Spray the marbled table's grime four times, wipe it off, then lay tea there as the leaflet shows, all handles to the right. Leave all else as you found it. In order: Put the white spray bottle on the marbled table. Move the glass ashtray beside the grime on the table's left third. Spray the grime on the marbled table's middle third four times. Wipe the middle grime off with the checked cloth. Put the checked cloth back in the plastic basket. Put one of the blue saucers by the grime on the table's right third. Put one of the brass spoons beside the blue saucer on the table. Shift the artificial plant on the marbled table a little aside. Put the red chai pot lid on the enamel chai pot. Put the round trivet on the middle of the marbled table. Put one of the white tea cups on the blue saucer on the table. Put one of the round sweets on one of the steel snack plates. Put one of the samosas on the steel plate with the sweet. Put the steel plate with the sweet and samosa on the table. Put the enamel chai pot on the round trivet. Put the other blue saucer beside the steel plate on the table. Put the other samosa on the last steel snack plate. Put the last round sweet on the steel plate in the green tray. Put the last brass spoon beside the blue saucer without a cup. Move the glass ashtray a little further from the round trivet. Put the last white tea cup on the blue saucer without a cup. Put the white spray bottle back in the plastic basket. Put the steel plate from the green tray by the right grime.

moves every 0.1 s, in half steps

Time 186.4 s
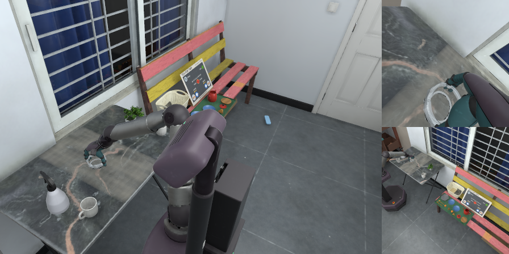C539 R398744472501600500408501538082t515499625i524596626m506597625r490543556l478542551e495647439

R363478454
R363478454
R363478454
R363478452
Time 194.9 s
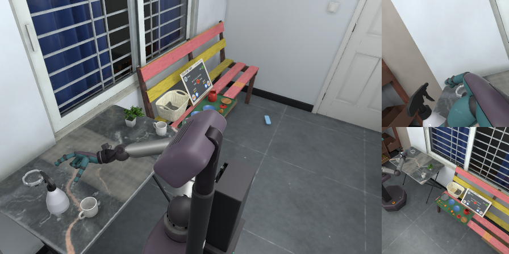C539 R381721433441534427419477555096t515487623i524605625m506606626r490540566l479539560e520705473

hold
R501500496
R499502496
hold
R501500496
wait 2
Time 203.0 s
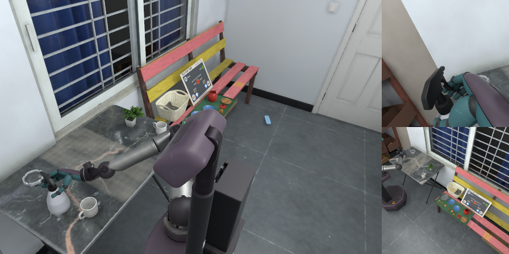C539 R367730415439535429421478557053t515513624i522581625m504580625r487580622l473582610e498695472

Rt500505500i499500500m500495500r500495500l500497500
Ri499500500
Rt500505500m500495500r500495500l500497500
Rt500504500m500495500r500495500l500497500
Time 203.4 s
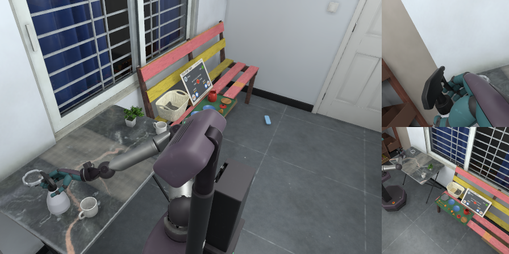C539 R367730415439535429421478557046t515517624i521581625m504576625r487576622l473579610e498695472

Rt500504500m500495500r500495500l500497500
Rt500504500m500495500r500495500l500496500
Rt500499500m500495500r500495500l500497500
Rm500495500r500495500l500496500
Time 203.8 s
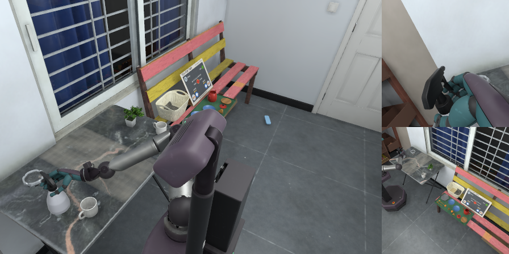C539 R367730415439535429421478557041t515520625i521581625m504570625r487570622l472575610e498695472

Rm500495500r500495500l500496500
Rm500495500r500495500l500496500
Rm500494500r500495500l500496500
Rt500502500m500499500r500503500l500498500
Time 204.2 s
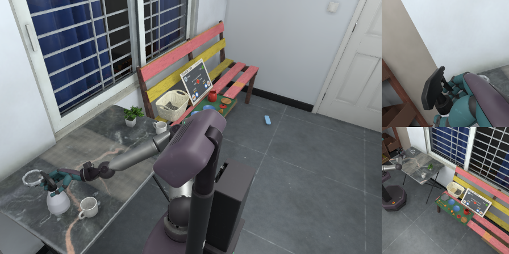C539 R367730415439535429421478557040t515518624i521581625m504564626r487564622l472571610e498695472

Rt500507499i500497500m500500499
Rt500509499i500496500
Rt500508499i500495500m500498499r500501500l500499500
Rt499506499m500497499r500499500
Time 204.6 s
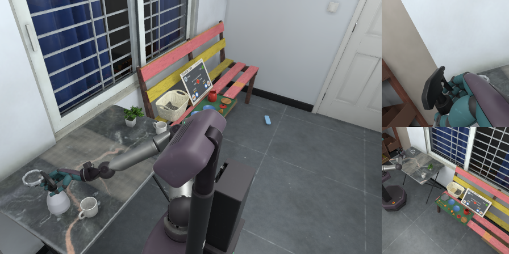C539 R367730415439535429421478557035t516522624i521580625m504564625r487568622l472570610e498695472

Ri500495499r500498500l500498500
hold
Ri500496500
Rm500499500
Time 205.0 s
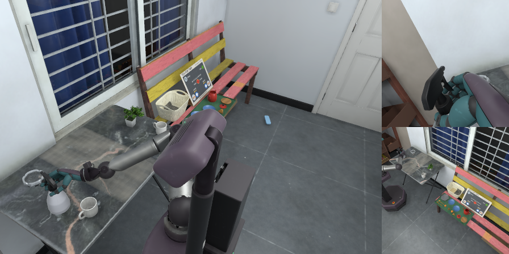C539 R367730415439535429421478557033t516522624i521578625m504562624r487566622l472568610e498695472

hold
hold
Rt499509499i500494500m500498500
Rt499510498i500494499
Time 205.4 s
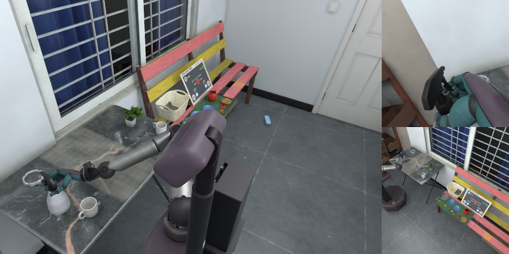C539 R367730415439535429421478557034t516522624i521579625m504562625r487566622l472568610e498695472

Ri500493499m500497499r500499500
Rt499510498i500493499m500497499l500499500
hold
Rr500499500
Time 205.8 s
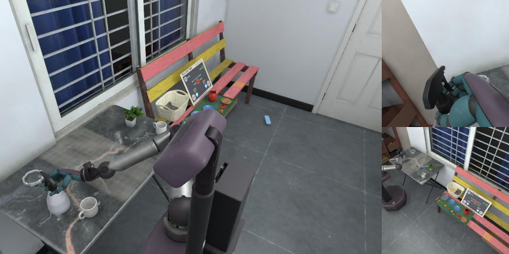C539 R367730415439535429421478557029t516525624i521577625m504560624r487565622l472567610e498695472

Rl500499500
hold
R500494500
R500470500
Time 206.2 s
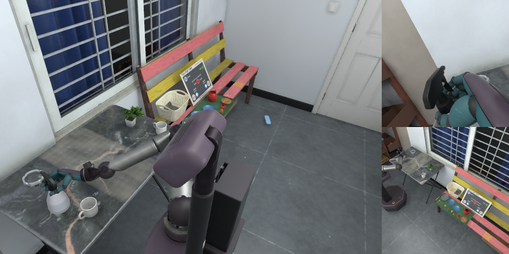C539 R367730415439535429421478557028t516525624i521577625m504560624r487564622l472566610e498695472

R502440500500500498500
R506404501496498491500
R517380508491498484500t502509499i500494500m500499501r500498499
R546390524489496477500
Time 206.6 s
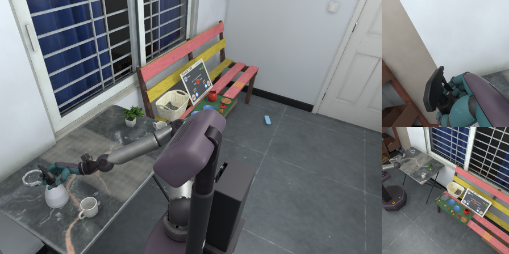C539 R368718416441536428420482557028t513525624i521576625m504560624r487565622l472566610e500683468

R579414542488496473500
R608448558486496470500
R623474566486496470500t503509498
R628494569488496473500
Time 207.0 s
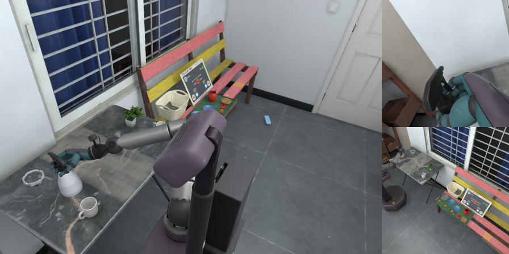C539 R382708424448539424417499556028t513525624i521576625m504559625r487565621l472566610e518673462

R633504568487496475500
R635510566487496475500
R636512562487494477500t504509498
R639514557487494477500
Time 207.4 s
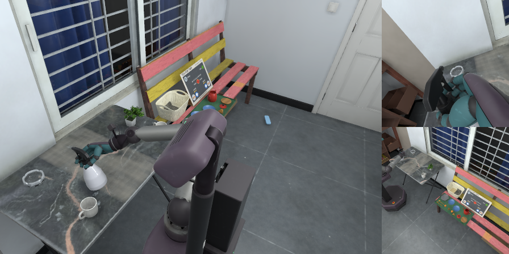C539 R403709434454541421417514555027t514525624i521576625m504559625r487565621l472566610e538674457

R640514551489494477500
R644514544489496475500e601514442
R645514538489496475500e594512437
R647516532487496475500
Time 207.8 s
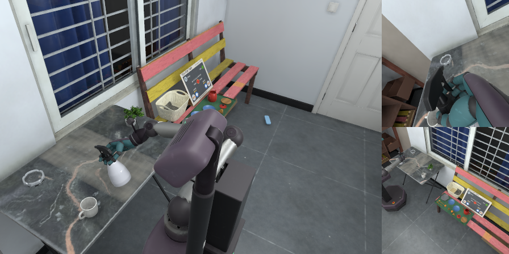C539 R425711442461541417419528552027t514526624i521576625m504559625r487565621l472566610e554676448

R642514527487496475500
R620512520490496479500
R594508510491494484500e555562481
R572508508494494489500t505508499i499493499e554622514
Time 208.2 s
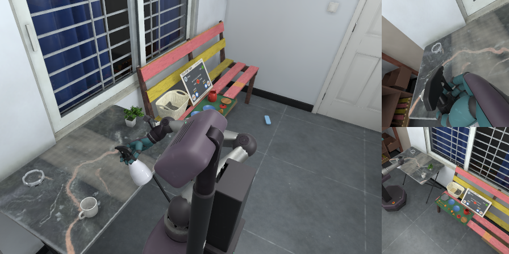C539 R444713445466540415422539549027t514526623i521576625m504559625r487565621l472566610e565678439

R562506507494496489500e546660533
R561508509496498489500e534666530
R580508509495498487500e524688524
R604512510492498482500e513704513
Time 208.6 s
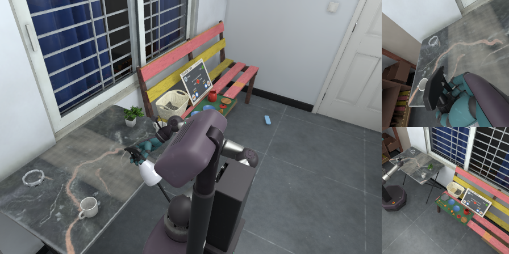C539 R454714446470539413423545546026t515526624i521576625m504559625r487565621l472566610e572704443

R627514511490498479500e502702500
R637516511489498475500e492680492
R627516509491498477500e481638492
R607514509492498480500e481602492
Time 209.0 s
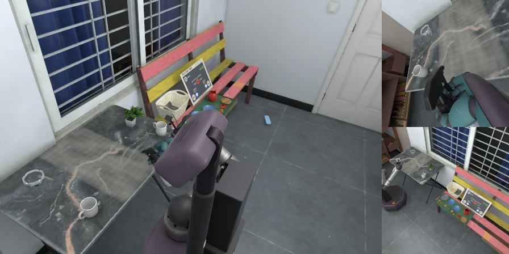C539 R474716447475537411428555543026t515526624i521576625m504559625r487565621l472566610e572733442

R571510505e484564497
R538504502
hold
R504500499498498498500
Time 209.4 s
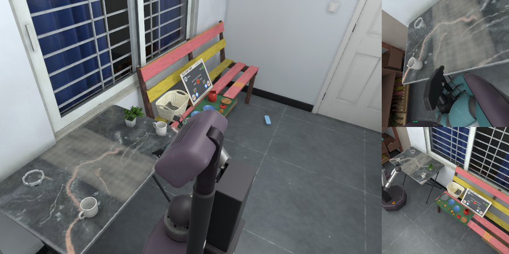C539 R485718448477536410432560541026t515526624i521576625m504559625r487565621l472566610e571741441

R500500498498498498500
hold
Rt504510498
Rt504520494i500488498m501497498r500497499
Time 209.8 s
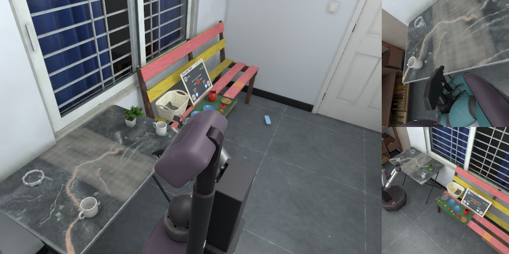C539 R486718448478536409432561540026t515526624i521576625m504559625r487565621l472566610e570741441

Rt505530489i499482496m501494497r500495499
Rr501494498l500499500
Ri500484496m500492497r501493498l501496499
Rt503522492i501488498r501492497l501495499
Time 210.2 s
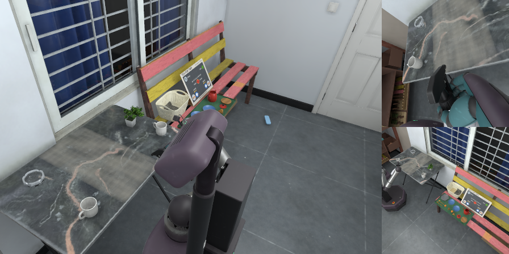C539 R485718448478536409432561540013t517535622i520568623m505557624r488565621l472566610e570741442

Rm500492498
Rt502523492i500489498
Rt502524491i500487497m500492497
hold
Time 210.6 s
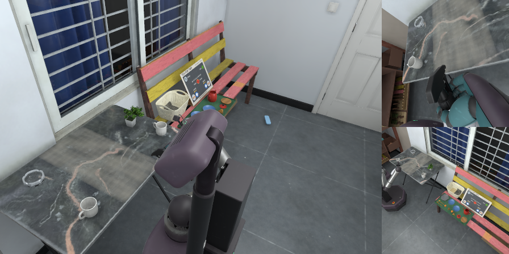C539 R485718448478536409432561540013t517534622i520568624m505555625r488564621l472565609e570741442

hold
R498498498
R497498497
Rt501525491m500492497l501496499
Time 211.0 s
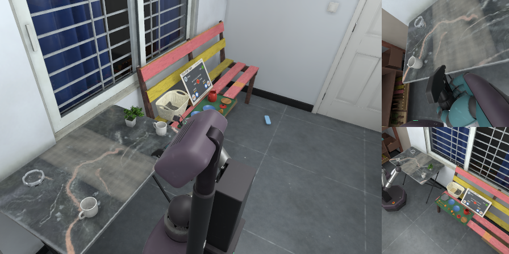C539 R485718448478536409432561540012t517534622i520568624m504555625r488564621l472565609e570741442

hold
hold
hold
R475498511t500522492i501489498m501495498r500498500l501498500
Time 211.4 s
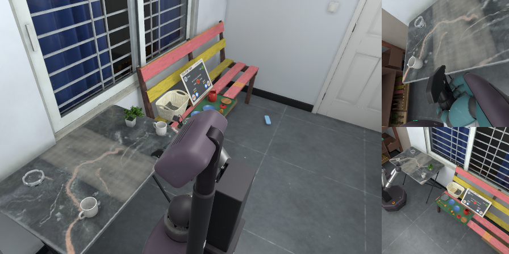C539 R485718448478536409432561540013t517533623i520567624m504554625r487564621l472564609e570741442

R452498524t499514496i501493499m501497498l501499500
R424500537t498508498i501497500m500498499r500499500e455480554
R408500545t498505499i500499500m500499499l501498500e443478563
R399500550t499504500i500500501l501499500e434478567
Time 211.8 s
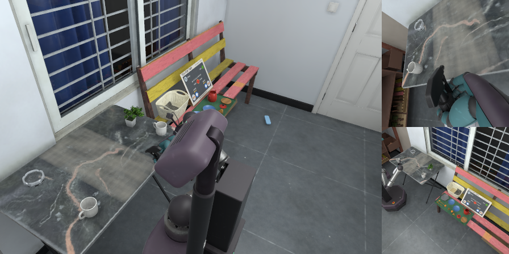C539 R476718453479536409432561540019t514529624i521571625m504555625r487565621l472566609e565738448

R397498551t501505499m500501500r500499500e430474567
R406498545t503505500e436472558
R420498538t504506499l500499500e454464543
R446498523t504505499i500495499e474466527
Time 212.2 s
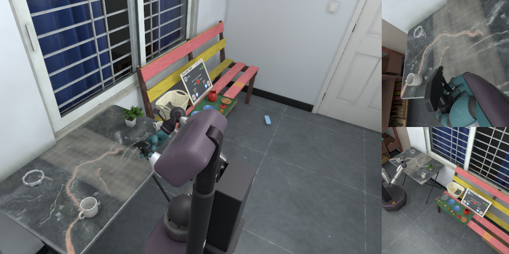C539 R461718461479536409432561540025t513525625i521574626m504557625r487565622l473567610e555734458

R471498512t504506499i500496499l499499500
hold
Rt503505500
hold
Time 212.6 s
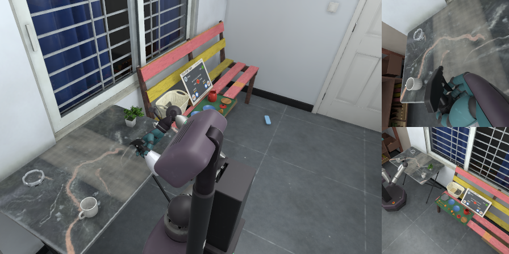C539 R457718462479536409432561540026t513525624i521575625m504557625r487565622l472567610e553731460

R500498498l500498500
hold
hold
hold
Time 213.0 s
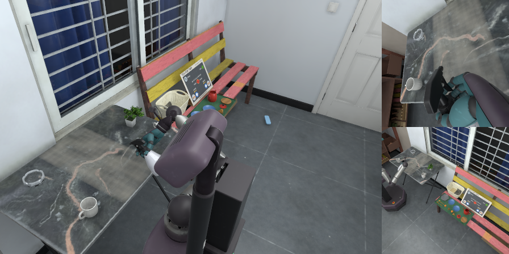C539 R457718462478536409432561540027t513524625i521575625m504557625r487565622l472566610e553731460

R502498498
Ri499496500
hold
hold
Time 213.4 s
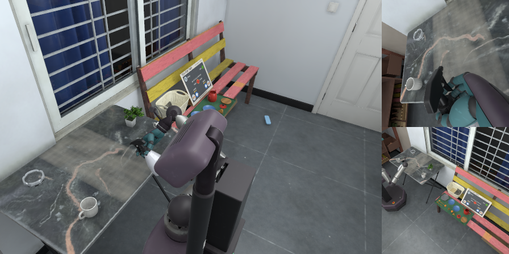C539 R457718463478536409432561540028t513524625i521576626m504557625r487565622l472566610e554731459

Rt505509498i500493499
Rt506520495i499488498m500497499r500498499l500498499
Rt507531490i499482496m500494498r500496499l500497499
Rt507536486i499478495m501492496r501495498
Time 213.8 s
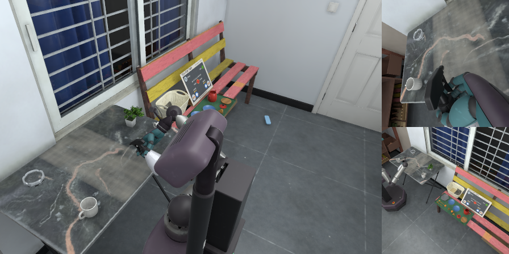C539 R458718463478536409432561540019t515530624i520572625m504556625r487565621l472566609e554731459

Rt505531488i500482496m501491496r501494498
Rt503526489i500487497r501493498l500496499
hold
Rt502525490
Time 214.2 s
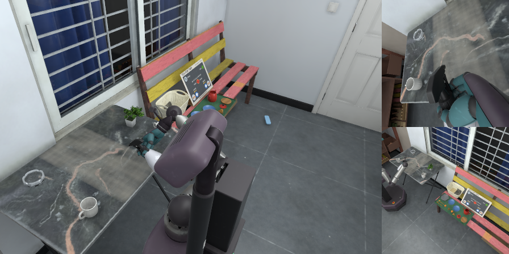C539 R458718463478536409432561540011t517535622i520567624m505554625r488564621l472565609e554731459

R496498499t501522492i501489498m500494497r500497499l500498500
R477498509t500514496i501494500m500497499r500498500
R453498520t499508498i501497500m499498499r500499500l501499500
R427498535t499505499i500499500m499499499r500499500e440478538
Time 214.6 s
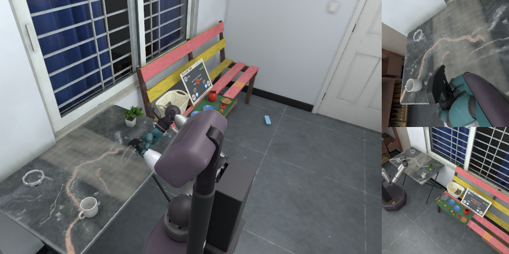C539 R455718464478536409432561540015t516532623i520570625m505555625r488565622l472566609e552730461

R411498544t500504499i500499500m500499499e423478545
R401498550t501504500m501500500l500499500e414476545
R399498550t502504500m500501501e411472542
R406498545t503504500i500496500e417474535
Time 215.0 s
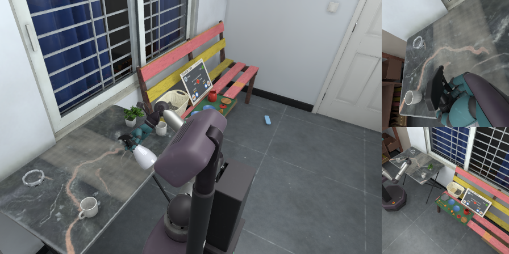C539 R440718472479536409432561540023t514526625i521574625m504556625r488565622l472567609e539726468

R422498536l499499500e429476527
R448498523t503505499i500496500r500499500e449486518
Re474492509
Rt503504499i500496499l500499500
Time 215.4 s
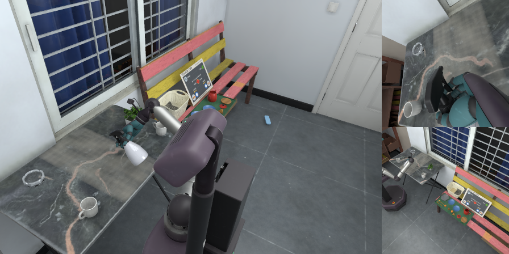C539 R430718477479536409432561540026t513525625i521575626m504557626r488565622l472567609e530724471

hold
hold
hold
hold
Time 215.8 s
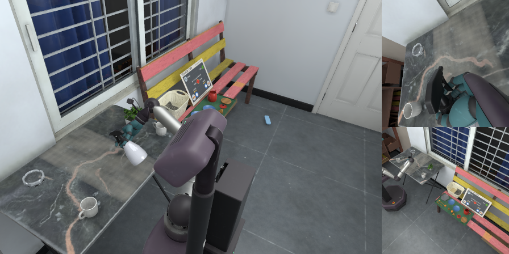C539 R430718477478536409432561540027t513524624i521575625m504556626r488565622l472567609e529724472

hold
Rt504513498i499492499m500498499r500498499
Rt506525494i499486498m500495498r500496499l500498500
Rt507535487i499480496m501492496r500495498l500497500
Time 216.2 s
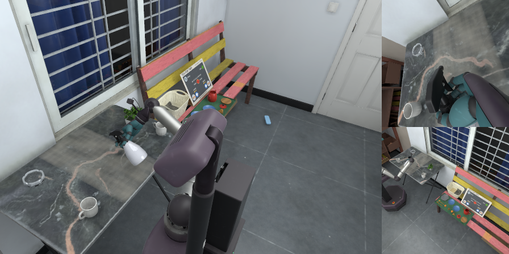C539 R430718477478536409432561540022t514528624i521574625m504555625r488565622l472567610e530724472

Rt506534486i499480495m501492496r500494498l500496499
Rt504528488i500484496m501491495r501492497l500495499
Rt503524490i500488497l500494499
Rt502523491l500495499
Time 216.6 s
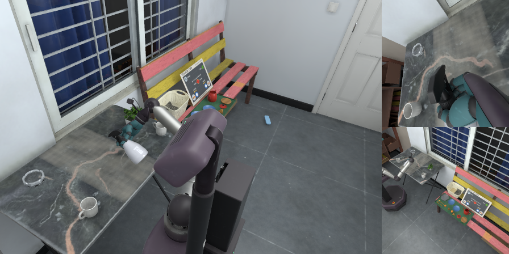C539 R430718477478536409432561540010t517535622i520567624m505554625r488564621l472566609e529724472

R496496499t501521492i500490498m500494497r500497499l500497500
R477496509t500513496i501495499m500497498r500498500
R454496523t499508498i501498500m500498499r500499500l501498500
R429498536t499504500i501500501m500499500r500499500
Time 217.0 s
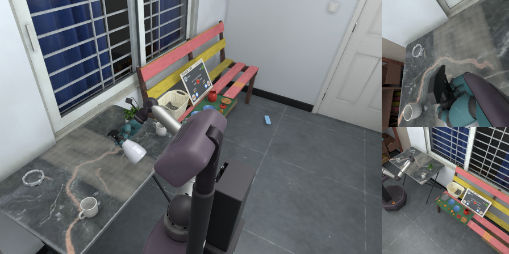C539 R427718478478536409432561540014t516533623i520569624m505554625r488565622l472566610e527723472

R411498544t500503500i501500501m499499500e406476516
R401498548t501503500m499500500l500498499
R400498548t502504499
R409496543t502505499m500501500
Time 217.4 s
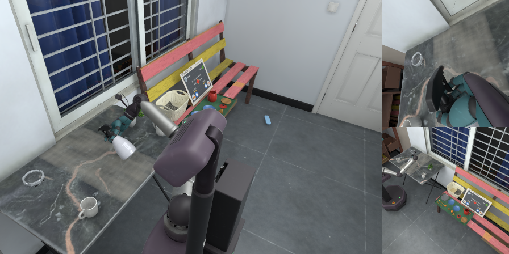C539 R414718485479535409432561540023t514527624i521574625m504555625r488565622l472566609e511718475

R422496536t502503500i499497500r500499500l500499500
R450496524
hold
R491498502l499500500
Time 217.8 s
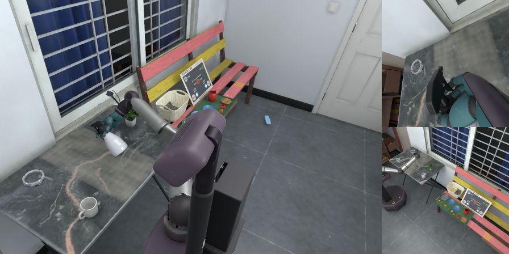C539 R403718491479535409432561540027t513524625i521576626m504556625r488565622l472567609e500714475

hold
hold
hold
Rt504509498i500494499m500499499l501499500
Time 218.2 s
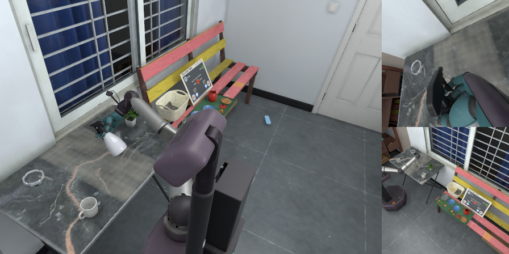C539 R402718491478536409432561540027t513524625i521576626m504556625r488565622l471568609e499714475

Rt505519495i500489498m500496498r500497499l501498500
Rt506530490i499483496m501493497r500496499
R500496498t506535487i499480495m501492497r500494498l501496499
Rt504531488r501493497
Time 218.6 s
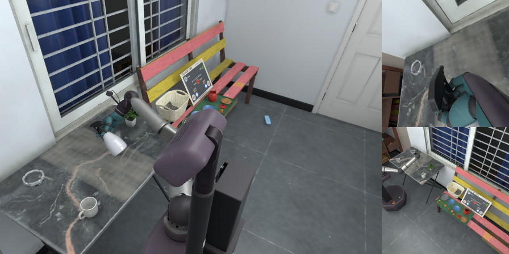C539 R402718491478536409432561540012t517533622i520568624m504553624r487565622l472569609e499714475

Rt502526490i500488498m500493497r501491497l501494499
Ri500492498m500493496
Rr500492497
Ri501490498
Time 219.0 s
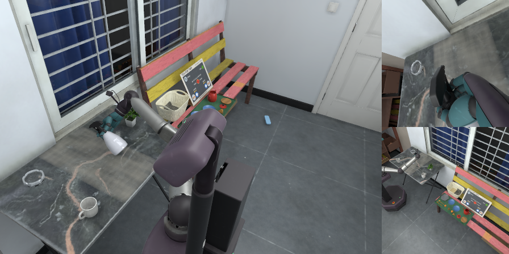C539 R402718491478536409432561540009t518535622i520566623m504552624r487565621l471568609e499714475

hold
Rt500524490i501491498m500494497l502494499
hold
R499498494t499521493i500492499m501495498r501496499l502497500e496506499
